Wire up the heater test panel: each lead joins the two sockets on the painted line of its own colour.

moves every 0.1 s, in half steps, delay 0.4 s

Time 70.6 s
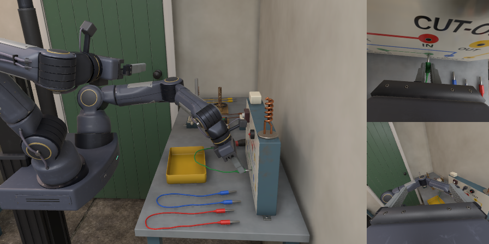C520 R458535458541513590590512457110e363512435 L545638488550586495489500401012e484581563

L505496497496500488500
L505496497496500488500
L505496497498502487500
L507494498498502487500e501506504
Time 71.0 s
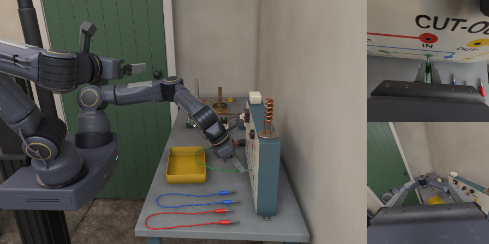C520 R458535458541513590590512457110e363512435 L545638488556583494488501401012e484581564

L507494498496502486500
L505496497496500488500
L505496497498500489500
hold
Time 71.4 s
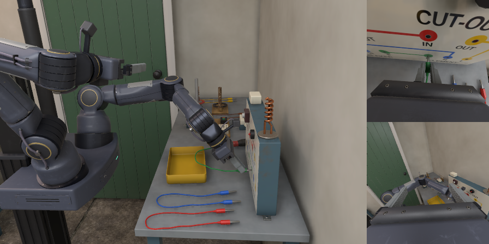C520 R458535458541513590590512457110e363512435 L545638488562578493488501401013e484581565

hold
L516498497497502495500
L527498494498502493500
L532500494498500493500
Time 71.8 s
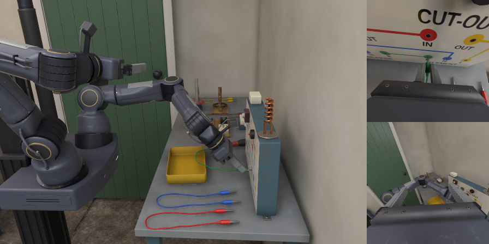C520 R458535458541513590590512457110e363512435 L545638488567574493489500401013e484582566

L534500493499500491500
L530500493
hold
hold
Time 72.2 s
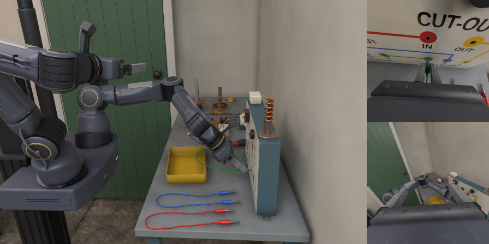C520 R458535459541513590590512457110e363512435 L547638487568573493489501401013e484582565

hold
L504498495498502499500
L495498496497502503500
L493498496
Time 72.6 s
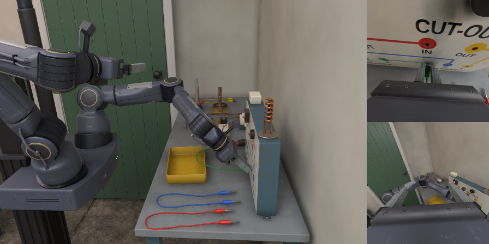C520 R458535459541513590590512457110e363512435 L550638487569572493489501401013e484583564

L493498496
L493498496
hold
L493498496499502502515
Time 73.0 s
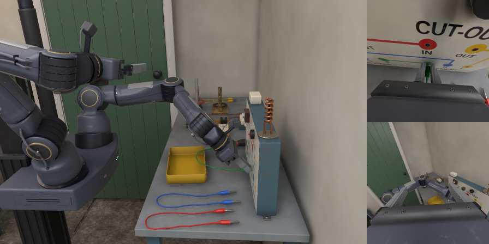C520 R458535458541513590590512457110e363512435 L550638487568573493489501401013e485582564

hold
hold
hold
hold
hold
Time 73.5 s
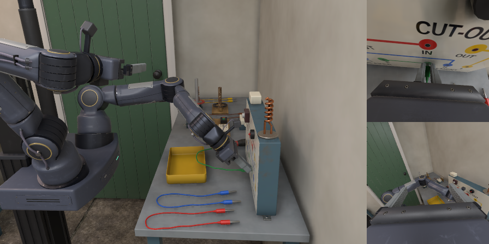C520 R458535458541513590590512457110e362513435 L550638487568573493489501401013e485582564

hold
hold
hold
hold
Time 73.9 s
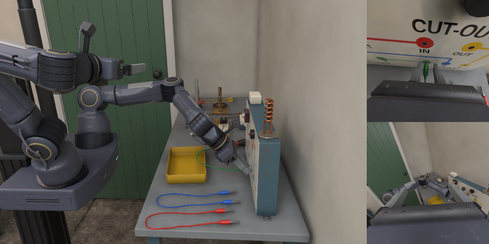C520 R458535458541513590590512457110e362512435 L549638486568573492488500401028e484582564

hold
L499500504
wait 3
L490498505
L483498507500500500472
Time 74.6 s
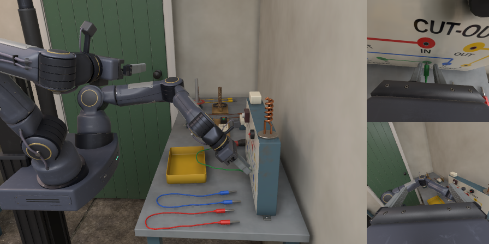C520 R458535458541513590590512457110e362512435 L549638487568573492488500401028e484582565

L487498506
hold
hold
hold
hold
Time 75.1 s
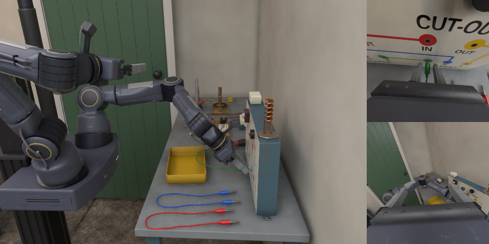C520 R458535458541513590590512457110e362512435 L547638488568573492488500401028e484582566

hold
hold
hold
hold
hold
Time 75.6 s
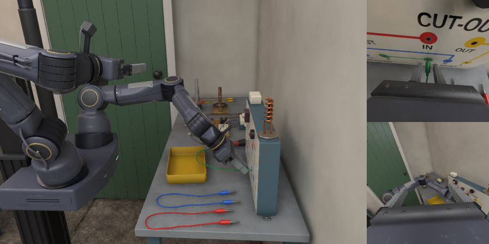C520 R458535458541513590590512457110e362512435 L547638488567573492488500401018e484582566

hold
L508500501499500497500
L518500498499500496500
L527500496500500494500
L529500495498500493500
L527500496
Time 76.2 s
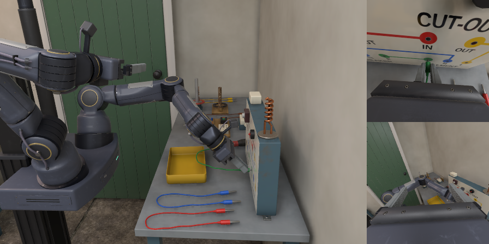C520 R458535458541513590590512457110e362512435 L547638488568573492488500401013e484582566

hold
hold
L504498499498502499500
L496498501499502502500
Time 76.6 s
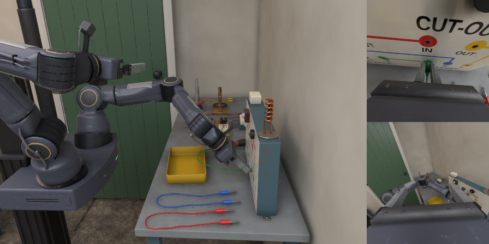C520 R457535459541513590590512457110e363512435 L550638487569572493489500401013e484582564

L494498500
hold
L494498500499500502500
hold
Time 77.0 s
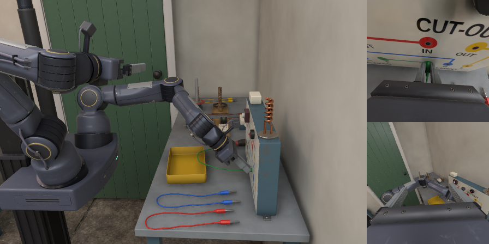C520 R458535458541513590590512457110e363512435 L550638487568573492488500401013e485582565

hold
L494498500500500500515
hold
hold
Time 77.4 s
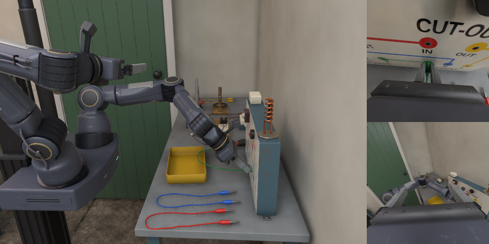C520 R458535458541513590590512457110e362512435 L550638487568573492489500401013e485582565

hold
hold
hold
hold
hold
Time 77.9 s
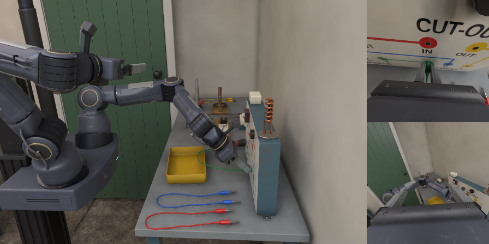C520 R458535458541513590590512457110e362513435 L549638487568573492489500401022e484582565

hold
L482482504e499494508
L468466512500498500504e498484518
L464462543500490500500e496476537
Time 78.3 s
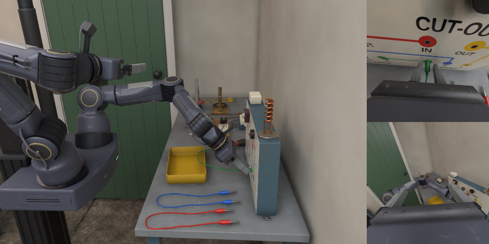C520 R458535458541513590590512457110e362512435 L549638487568573492489500401028e484582565

L471472574500478500508e493476551
L482486602500470500500e492486561
L492500616500466500506e490490562
L497506621500464500500e487494563
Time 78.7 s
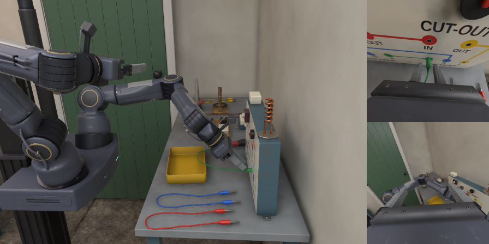C520 R458535458541513590590512457110e362513435 L544633491568573495492500400028e484579569

L498506620500462500504
L497504621500462500500
L494504623500462500504
L496504619500464500500
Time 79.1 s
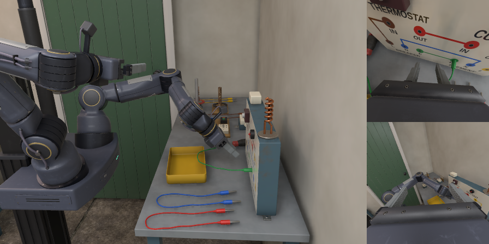C520 R458535458541513590590512457110e363512435 L541632514568573511516500401041e482576583

L496504619500464500504e478502554
L493504620501464503500
L494504618502464501505
L494504616500464500500
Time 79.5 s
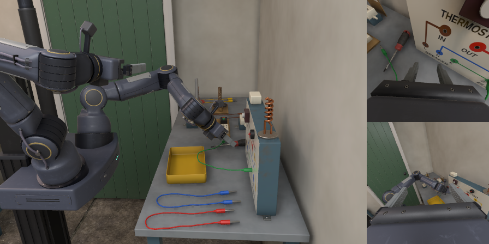C520 R458535458541513590590512457110e363512435 L541633540562573529542499409049e477574595

L492508616500464500500
L497520602500468500500e480512535
L503534585500474500500e487528527
L505538553
